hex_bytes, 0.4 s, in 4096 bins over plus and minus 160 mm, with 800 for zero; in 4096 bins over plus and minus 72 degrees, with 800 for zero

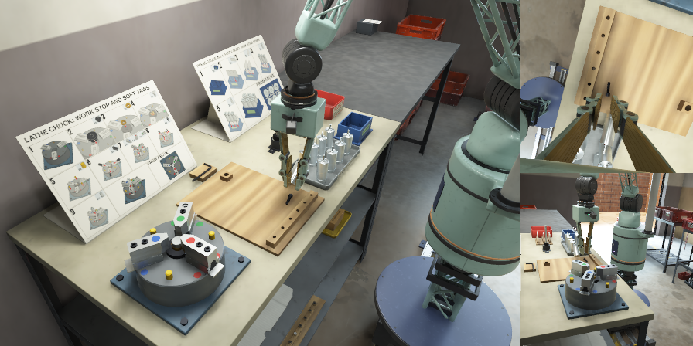R 98 629 846, 0 100 -1, -91 1 41, 22. Base. Camera 701, 0 58 81, 100 -1 0

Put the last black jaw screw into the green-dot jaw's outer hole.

7FE7FF829800800800E02800800800
